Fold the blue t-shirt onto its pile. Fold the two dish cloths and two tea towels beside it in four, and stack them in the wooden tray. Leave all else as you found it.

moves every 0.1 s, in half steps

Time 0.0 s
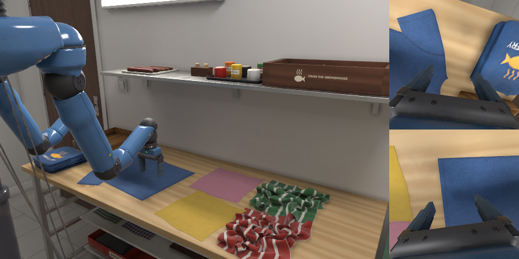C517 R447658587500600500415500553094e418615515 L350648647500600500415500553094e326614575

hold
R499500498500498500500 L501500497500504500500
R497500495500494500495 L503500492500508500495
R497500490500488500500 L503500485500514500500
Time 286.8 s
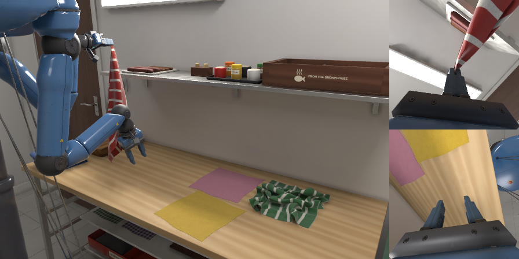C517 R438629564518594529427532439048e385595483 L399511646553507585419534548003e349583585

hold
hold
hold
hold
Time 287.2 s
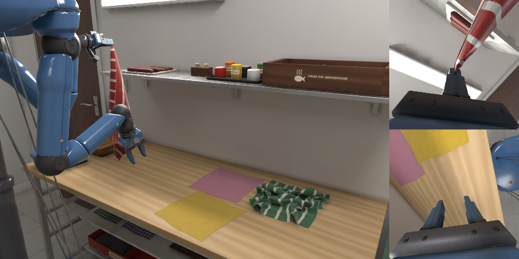C517 R438629564518594529427532439048e385595483 L400511646553507585419534548003e349583585

hold
hold
hold
hold
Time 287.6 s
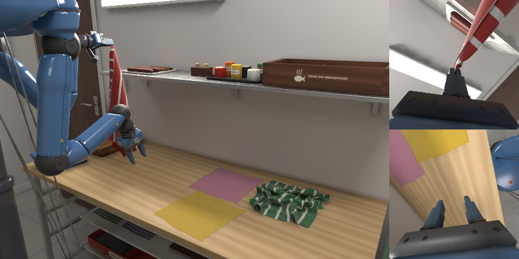C517 R438629564518594529427532439048e385595483 L399511646553507585419534548003e349583585

hold
hold
hold
hold
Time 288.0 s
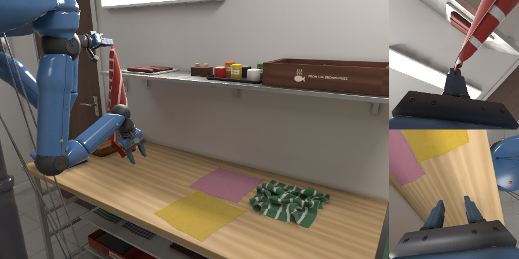C517 R438629564518594529427532439048e385595483 L399511646553507585419534548003e349583585

hold
hold
hold
hold
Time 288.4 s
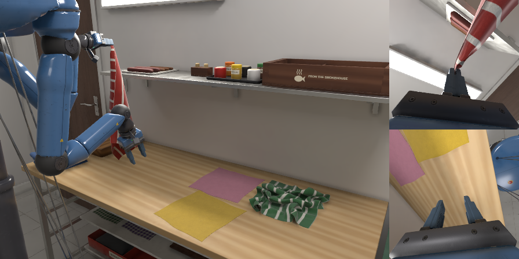C517 R438629564518594529427532439048e385595483 L399511646553507585419534548003e349583585

hold
hold
hold
hold
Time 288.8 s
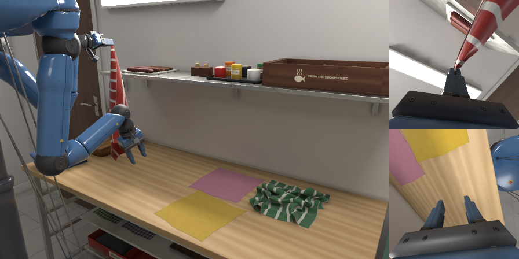C517 R438629564518594529427532439048e385595483 L399511646553507585419534548003e349583585

hold
hold
hold
hold
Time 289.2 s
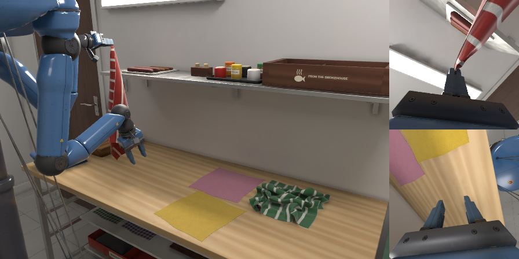C517 R438629564518594529427532439048e385595483 L399511646553507585419534548003e349583585

hold
hold
hold
hold
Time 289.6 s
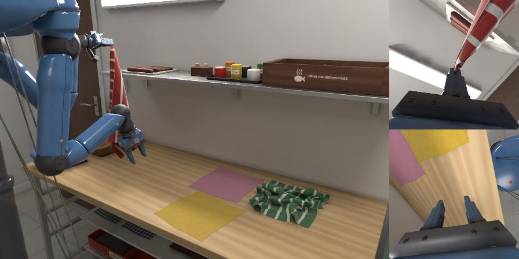C517 R438629564518594529427532439048e385595483 L399511646553507585419534548003e349583585

hold
hold
hold
hold
